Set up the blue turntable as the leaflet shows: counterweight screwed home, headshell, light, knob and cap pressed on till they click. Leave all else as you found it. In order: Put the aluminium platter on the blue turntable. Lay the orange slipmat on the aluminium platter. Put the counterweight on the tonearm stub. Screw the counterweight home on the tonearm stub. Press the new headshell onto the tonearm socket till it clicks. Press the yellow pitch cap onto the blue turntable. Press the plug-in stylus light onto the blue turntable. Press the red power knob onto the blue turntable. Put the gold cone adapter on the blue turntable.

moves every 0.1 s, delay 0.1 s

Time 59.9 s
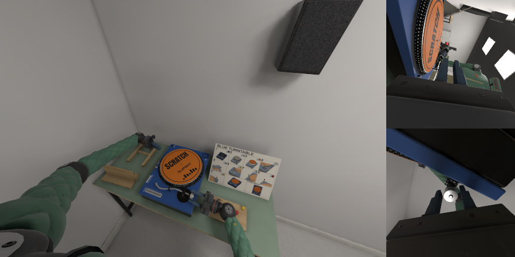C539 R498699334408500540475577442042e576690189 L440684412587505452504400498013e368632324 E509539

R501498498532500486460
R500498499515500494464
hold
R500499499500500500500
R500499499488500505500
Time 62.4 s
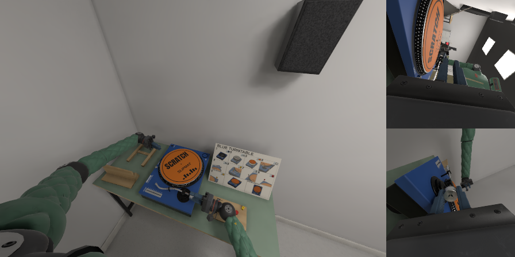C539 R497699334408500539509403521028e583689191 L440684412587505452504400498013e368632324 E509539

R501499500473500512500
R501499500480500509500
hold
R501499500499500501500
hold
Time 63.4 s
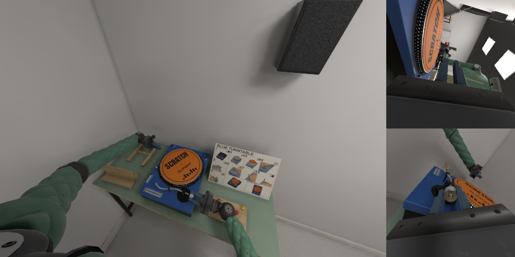C539 R497699334408500539535454582028e586689192 L440684412587505452504400498013e369632324 E509539

R501499500456500519500
R501499500457500518500e506500507
R501499500457500518500
R501499500456500519500
R501499500457500518500e509500508
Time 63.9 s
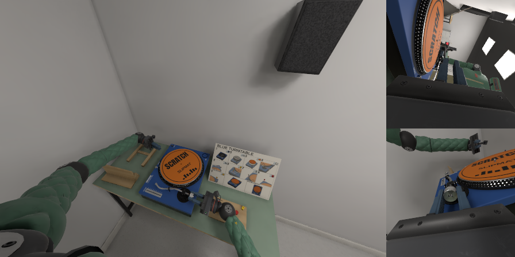C539 R497699334408500539537533587028e590689194 L440684412587505452504400498013e368632324 E509539

R501499500460500517500
R501499499505500498500
hold
hold
hold
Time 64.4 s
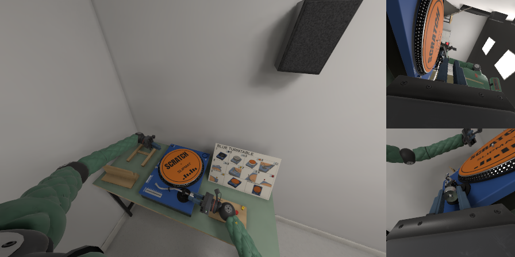C539 R497699334408500539535543583029e591689194 L440684412587505452504400498013e368632324 E509539

hold
R501499499500500500513 L504496496500500501500
L508494494501500503527
L513492490501501505500
L518491486502501508500
R505499497 L526491481502501511500
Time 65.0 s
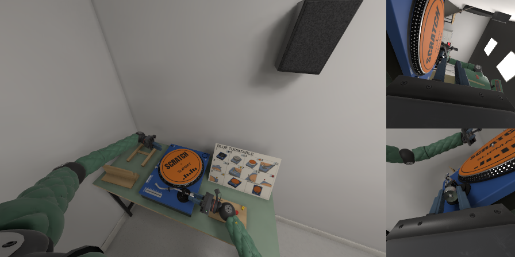C539 R497699334408500539535543583029e591689194 L444682409587510451510401497040e364630321 E509539

R509499495 L533490476502502513500e488488498
R513499494 L539492472503502514500e490487501
R515498493 L541494471504502515500
R514495491 L543497469503502516500
R511492489 L542500470503502516500
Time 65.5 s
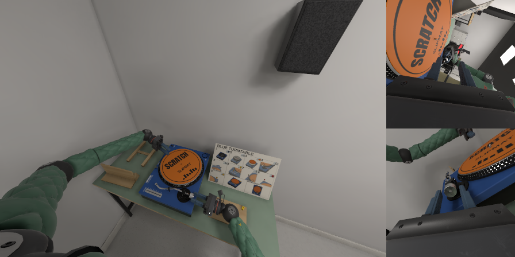C539 R503698331408500539535543583042e596687190 L464679395579535449536407491040e357623320 E509539

R508489485e505496490 L542502470503502516500e506492512
R507484479e506494484 L543504468503503517500
R509480472e511491478 L541505470504502517500
R512479464e515487471 L542506469504502516500
R514478456e517483464 L542507469503502516500
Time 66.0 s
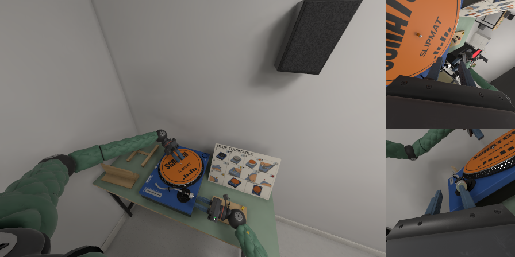C539 R507691320408501539536543583042e602681177 L487682379562561449562423484040e361620327 E509539

R514480452e517479459 L542508470503503516500
R515484449e515475456 L542510470503503517500
R516488449e513472455 L540512470503502517500
R516492448e511469455 L539513471503502516500
R515494447e509467455 L539514471504502516500
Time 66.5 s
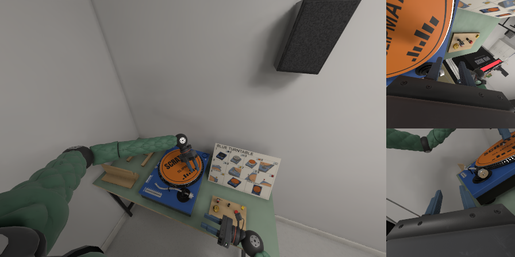C539 R515682294408501539536543583042e609666151 L509688363537579451582447477040e378620341 E509539

R514498451e506468459 L538517472504502516500
R512501457e503471465 L537519472503502516500
R510503464e501475472 L537522472503503516500
R508504472 L535524475503503516500
R505503481 L530525477503502515500
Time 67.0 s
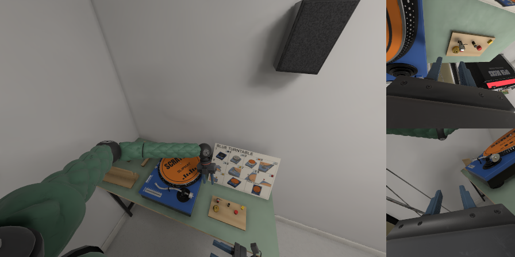C539 R522683271408500539536543583042e611650133 L530700349509589455592476470040e407625352 E509539

R503502488 L525525480503501513500
R500501494 L519522484503501511500
L513517488502502509500
L508512492501501506500
L504508495501500503500
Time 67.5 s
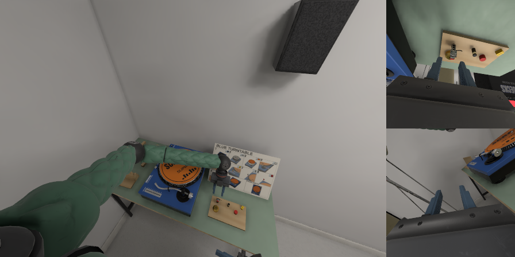C539 R522684266408500539535543583042e610647130 L541712340487590459594498467040e427629354 E509539

hold
L499500499
hold
hold
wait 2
R498499499 L498499500
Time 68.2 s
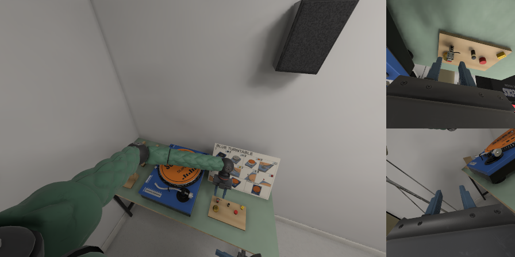C539 R523684266408500539535543583042e610647130 L542714339486590459595500467040e429630354 E509539

R497499499
hold
hold
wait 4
L498501498
L498503497
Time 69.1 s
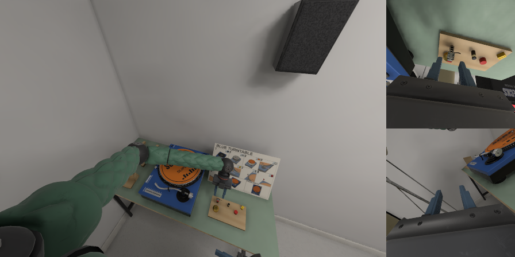C539 R522684266408500539535543583042e610648130 L542714339486590459595500467040e428630354 E509539

L497507496501501500500
L497510495
L497512493
L497512493
L498509495
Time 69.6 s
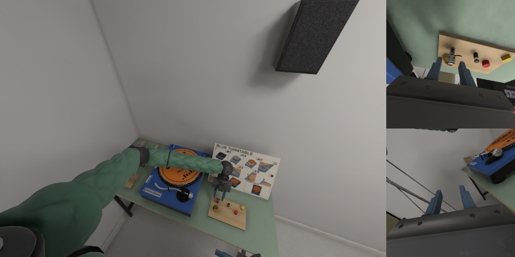C539 R522684266408500539535543583042e610647130 L541720337486591460594500467040e428633352 E509539

L498504497
L499501498
hold
hold
L499498500500500500460
